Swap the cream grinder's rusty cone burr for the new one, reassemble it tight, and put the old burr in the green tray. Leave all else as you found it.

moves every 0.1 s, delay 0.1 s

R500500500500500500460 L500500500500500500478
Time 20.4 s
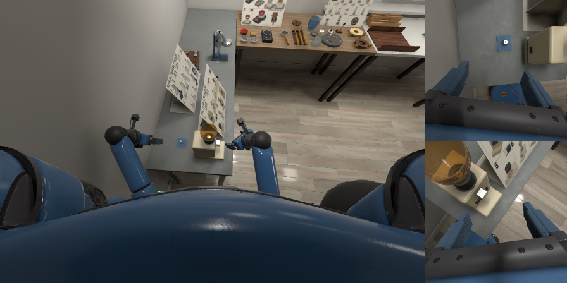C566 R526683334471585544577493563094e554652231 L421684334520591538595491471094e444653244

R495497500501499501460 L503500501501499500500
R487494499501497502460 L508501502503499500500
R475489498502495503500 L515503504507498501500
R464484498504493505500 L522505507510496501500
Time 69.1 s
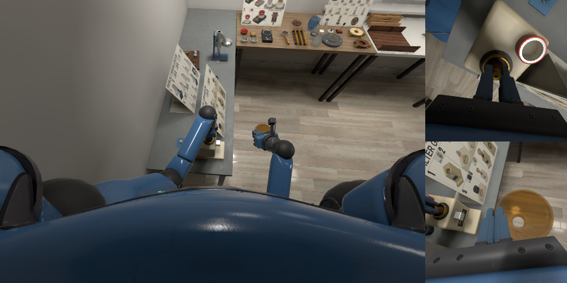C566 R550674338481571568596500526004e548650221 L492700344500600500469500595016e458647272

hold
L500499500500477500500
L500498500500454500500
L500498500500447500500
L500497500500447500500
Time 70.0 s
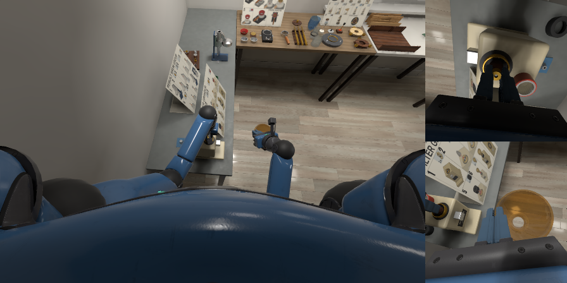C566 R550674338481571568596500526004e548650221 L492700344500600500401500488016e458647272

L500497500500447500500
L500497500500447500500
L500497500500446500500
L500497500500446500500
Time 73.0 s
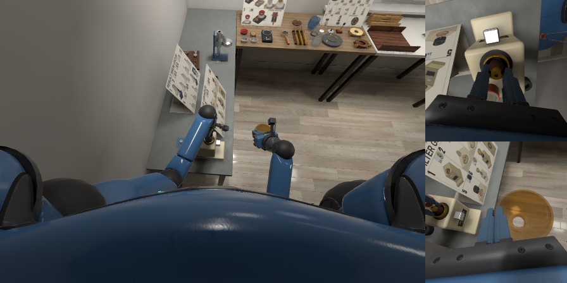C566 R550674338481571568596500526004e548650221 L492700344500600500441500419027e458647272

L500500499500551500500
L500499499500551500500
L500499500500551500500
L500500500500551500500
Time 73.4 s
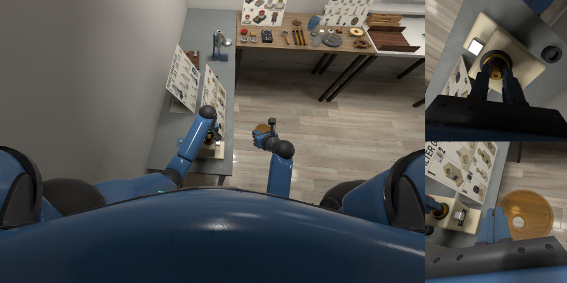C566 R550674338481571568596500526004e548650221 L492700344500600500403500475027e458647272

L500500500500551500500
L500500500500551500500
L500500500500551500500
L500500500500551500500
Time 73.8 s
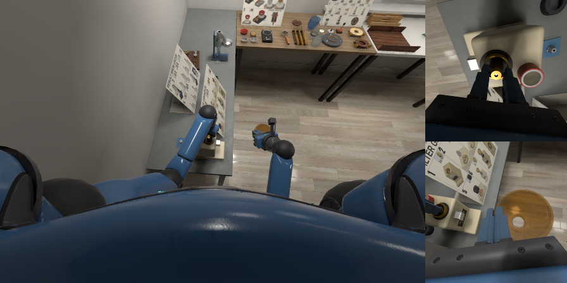C566 R550674338481571568596500526004e548650221 L492700344500600499419500559027e458647272

L500500500500551500500
L500500500501551500500
L500500500501551500500
L499500499500551500500
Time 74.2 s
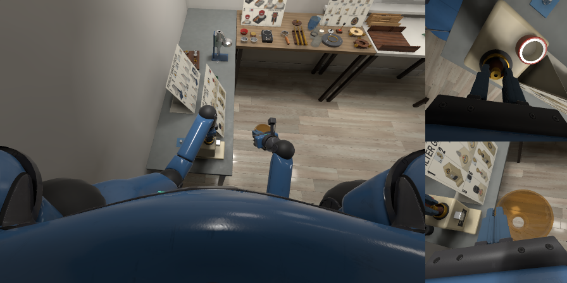C566 R550674338481571568596500526004e548650221 L493700344500600500485500599027e458647272

L500500500500551500500
L500500500500551500500
L500499500500551500500
L500499500500551500500
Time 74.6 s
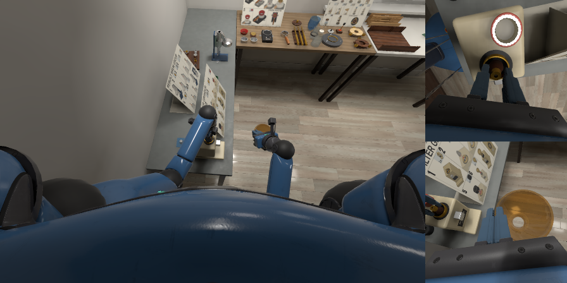C566 R550674338481571568596500526004e548650221 L492700344500600500551500586027e458647272

L500500500500551500500
L500500500500551500500
L500500500501548500500
L500500499501529500500
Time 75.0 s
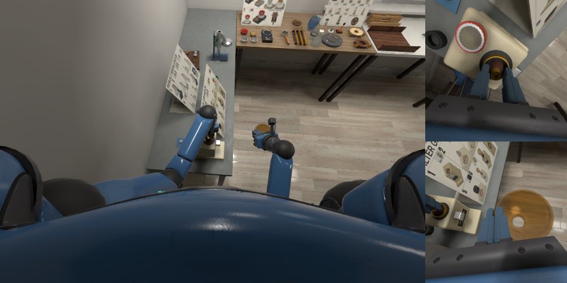C566 R550674338481571568596500526004e548650221 L492700344500600500597500526027e458647272

L500500499500510500500
hold
L500500500500500500482
hold
hold
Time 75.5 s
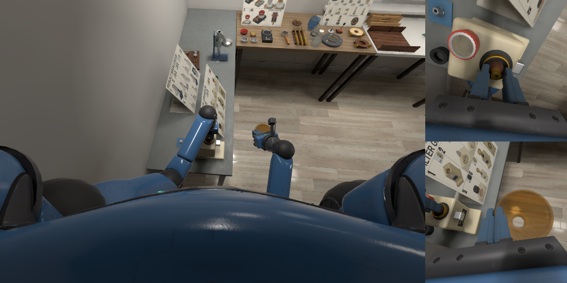C566 R550674338481571568596500526004e548650221 L492700344500600500600500508027e458647272

L500499500
hold
hold
L500499500500496500500
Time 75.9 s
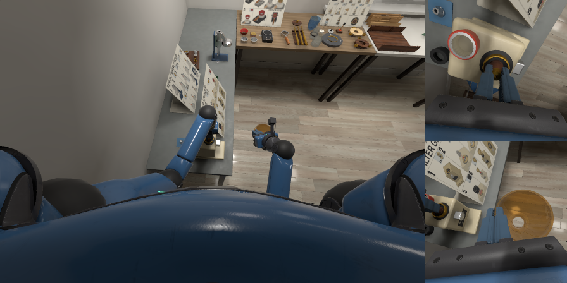C566 R550674338481571568596500526004e548650221 L492700344500600500600500509016e458647272

L500499500500478500500
L500498500500459500500
L500497500500450500500
L500497500500449500500
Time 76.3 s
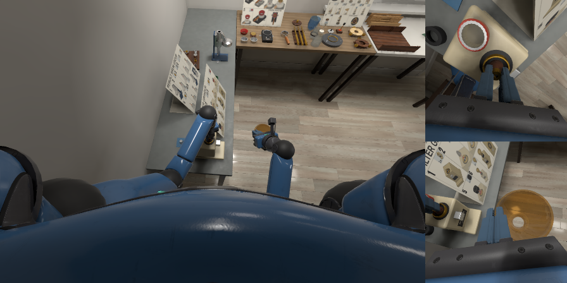C566 R550674338481571568596500526004e548650221 L492700344500600500582500557016e458647272

L500497500500449500500
L500497500500449500500
L500497500500449500500
L500497500500449500500
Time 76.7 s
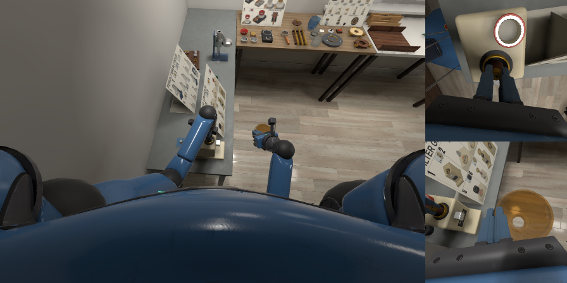C566 R550674338481571568596500526004e548650221 L492700344500600500527500596016e458647272

L500497500500449500500
L500497500500449500500
L500496500500449500500
L500496500500449500500
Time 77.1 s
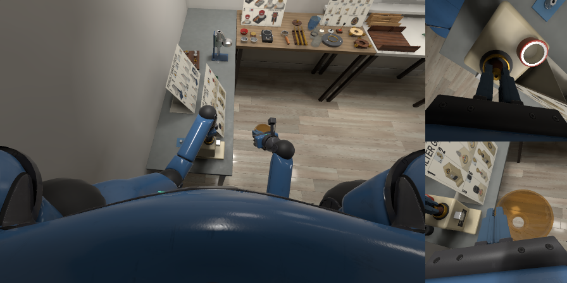C566 R550674338481571568596500526004e548650221 L492700344500600500451500587016e458647272

L500497500500449500500
L500497500500448500500
L500497500500448500500
L500497500500449500500
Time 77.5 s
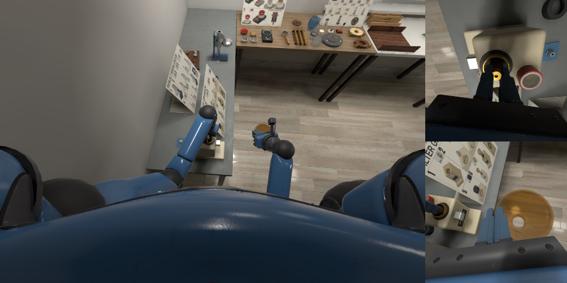C566 R550674338481571568596500526004e548650221 L492700344500600500404500527016e458647272

L500496500500449500500
L500496500500449500500
L500496500500449500500
L500497500500449500500
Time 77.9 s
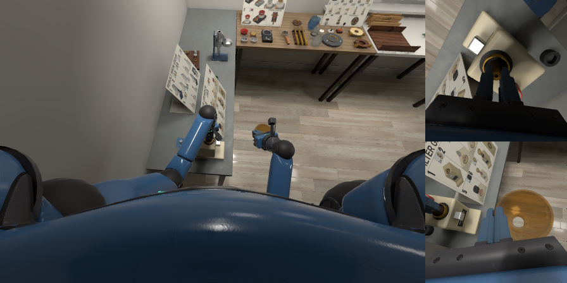C566 R550674338481571568596500526004e548650221 L492700343500600499413500451016e458647272

L500497500500449500500
L500496500500449500500
L500496500500449500500
L500496500500449500500
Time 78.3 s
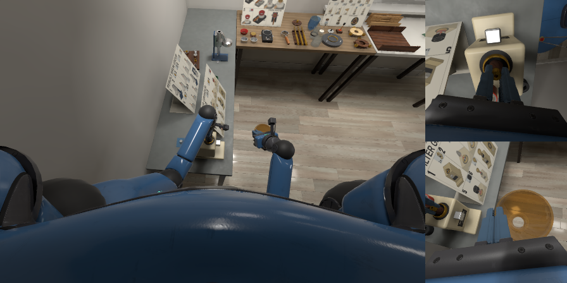C566 R550674338481571568596500526004e548650221 L492700344500600499473500404016e458647272

L500496500500449500500
L500497500500449500500
L500497500500449500500
L500496500500452500500
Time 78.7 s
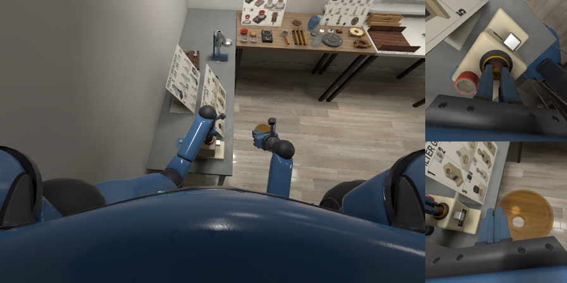C566 R550674338481571568596500526004e548650221 L492700344500600500549500413016e458647272

L500497500500470500500
hold
hold
hold
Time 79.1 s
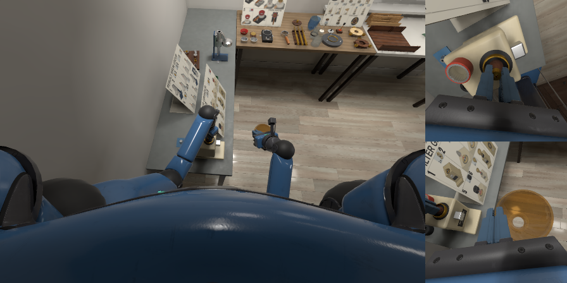C566 R550674338481571568596500526004e548650221 L492700344500600500577500436016e458647272

L500497500500500500511
hold
hold
hold
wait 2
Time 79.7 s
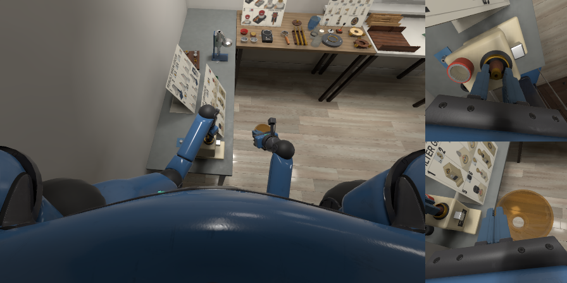C566 R550674338481571568596500526004e548650221 L493699344501600500577500436027e458647272

L499501499500512501500
L499500499500533501500
L500500499500547500500
L500500499500550500500
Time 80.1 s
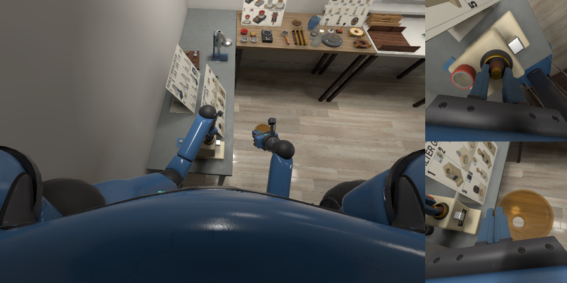C566 R550674338481571568596500526004e548650221 L492699344500600500552500414027e458647272

L500500500500551500500
L500500500500551500500
L500500500500551500500
L500500500500551500500
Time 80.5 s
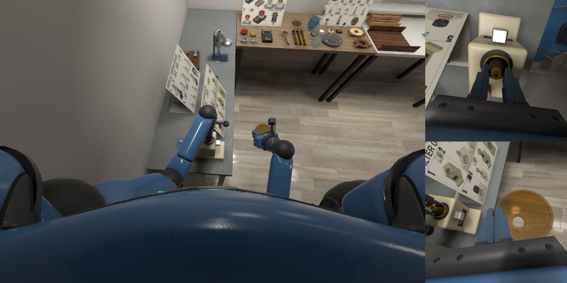C566 R550674338481571568596500526004e548650221 L492699344500600500467500406027e458647272

L500500500500551500500
L500500500500551500500
L500500499500551501500
L500499499500551501500
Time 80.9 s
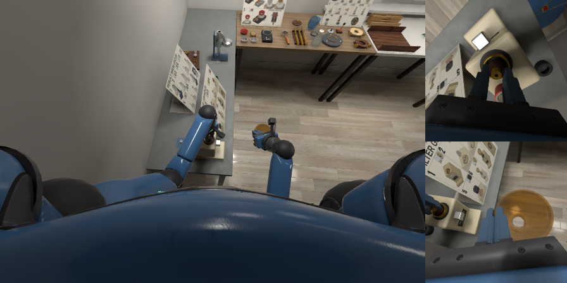C566 R550674338481571568596500526004e548650221 L492700344500600500415500448027e458647272

L500499500500551500500
L500500500500551500500
L500500500500551500500
L500500500500551500500
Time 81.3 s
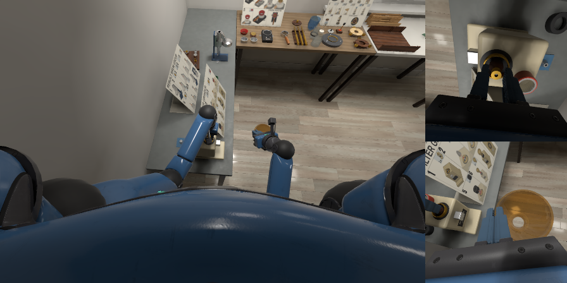C566 R550674338481571568596500526004e548650221 L492699344500600500403500524027e458647272

L499500500500551500500
L500500500500551500500
L500500500500551501500
L500500500500551501500
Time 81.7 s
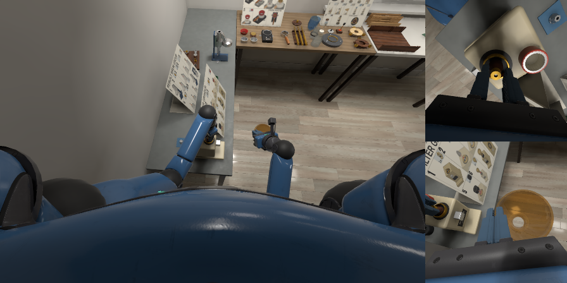C566 R550674338481571568596500526004e548650221 L492700344500600500457500590027e458647272

L500500499500551500500
L500500499500551500500
L500500500500551500500
L500499500500551500500
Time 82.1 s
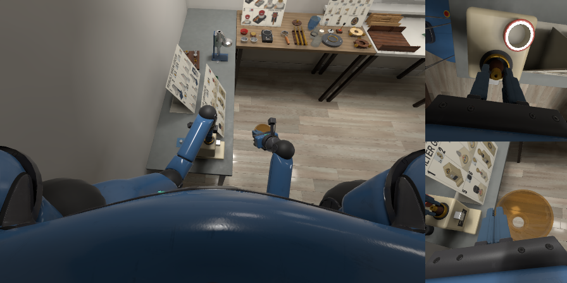C566 R550674338481571568596500526004e548650221 L492700344500600500524500597027e458647272

L500499500500551500500
L500500500500551500500
L500500500500551500500
L500500500500551500500
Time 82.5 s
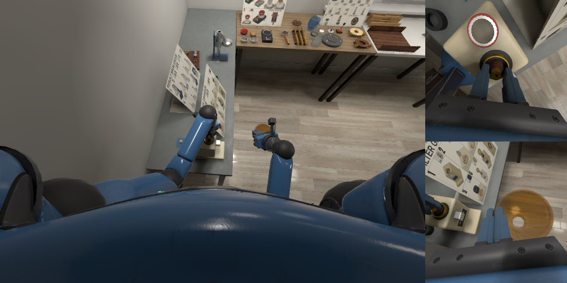C566 R550674338481571568596500526004e548650221 L492700344500600500590500543027e458647272

L500500500500539500500
L500500500500519500500
hold
hold
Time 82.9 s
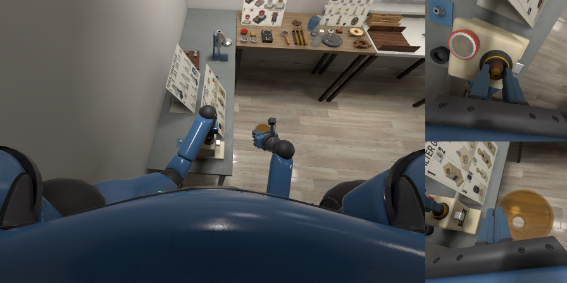C566 R550674338481571568596500526004e548650221 L493700344500600500600500508027e458647272

L500499500500499500482
hold
hold
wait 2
L500500499
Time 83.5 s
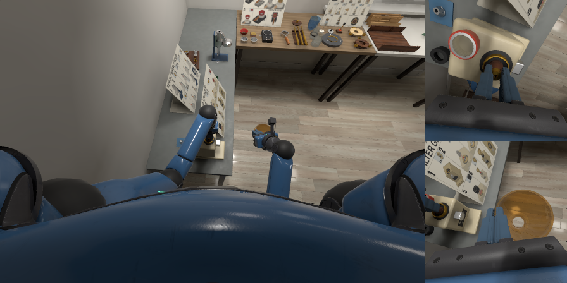C566 R550674338481571568596500526004e548650221 L492700344500600500600500509016e458647272

hold
hold
L500500499500489500500
L500499499500468500500
L500499499500453500500
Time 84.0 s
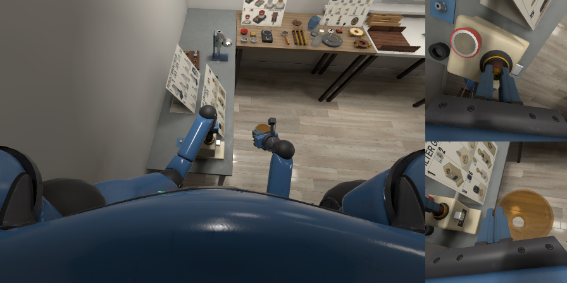C566 R550674338481571568596500526004e548650221 L492700344500600500597500522016e458647272

L500498499500449500500
L500498499500449500500
L500498500500449500500
L500498500500449500500
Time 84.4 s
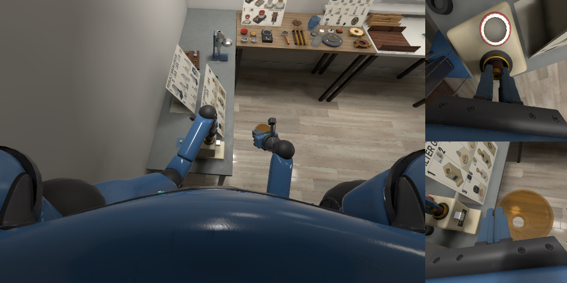C566 R550674338481571568596500526004e548650221 L492700344500600500554500584016e458647272

L500498500501449500500
L500498500501449500500
L501498500500449500500
L501498500500449500500
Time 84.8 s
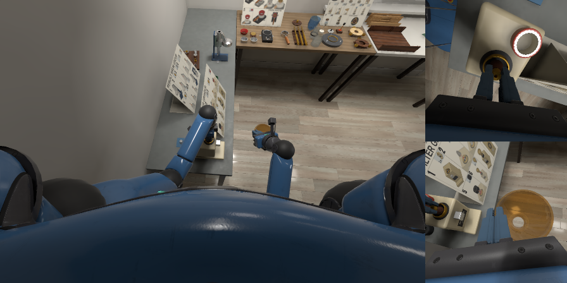C566 R550674338481571568596500526004e548650221 L492700344500600500479500598016e458647272

L500497500500449500500
L500498500500449500500
L500498500500449500500
L500498500500449500500
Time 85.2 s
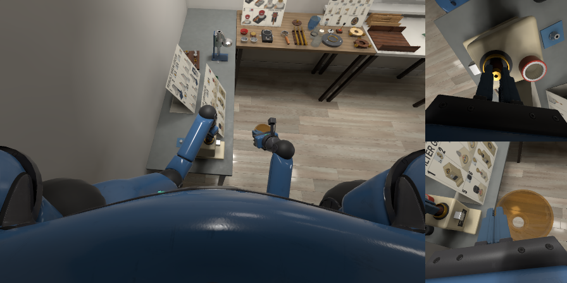C566 R550674338481571568596500526004e548650221 L492700343500600500416500554016e458647272

L500498501500448500500
L500497501500448500500
L500497501500449500500
L500497501500449500500
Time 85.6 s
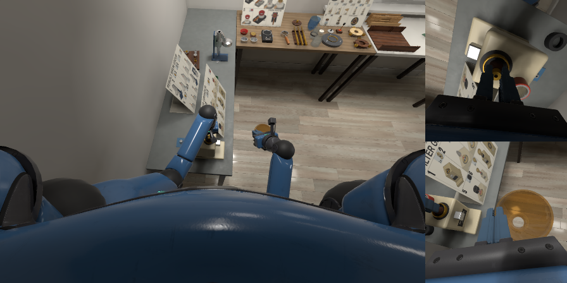C566 R550674338481571568596500526004e548650221 L492700344500600499402500478016e458647272

L500498501500449500500
L500498501501449500500
L499498500500449500500
L499497500500449500500
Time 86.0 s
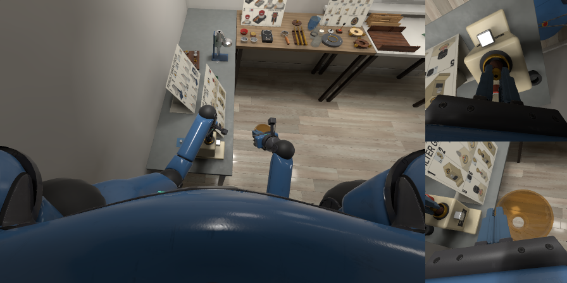C566 R550674338481571568596500526004e548650221 L493700344500600500446500416016e458647272

L499497500500449501500
L499497500500449501500
L499498500500449500500
L499498500500449500500
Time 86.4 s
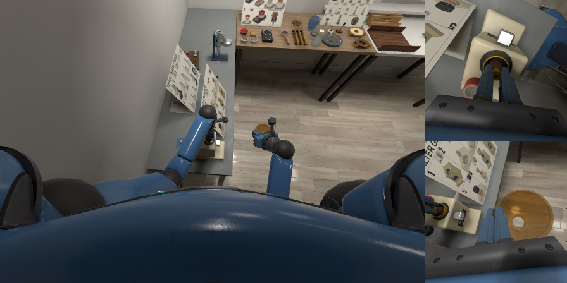C566 R550674338481571568596500526004e548650221 L492699344500600500522499402016e458647272

L499498500500449501500
L499498500500460500500
L499498500500481500500
hold
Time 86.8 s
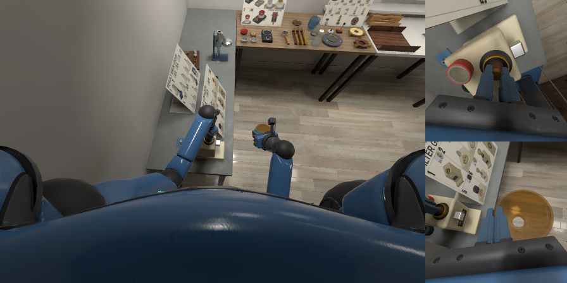C566 R550674338481571568596500526004e548650221 L492699344500600500577499436016e457647272

hold
L499498499500501500511
hold
hold
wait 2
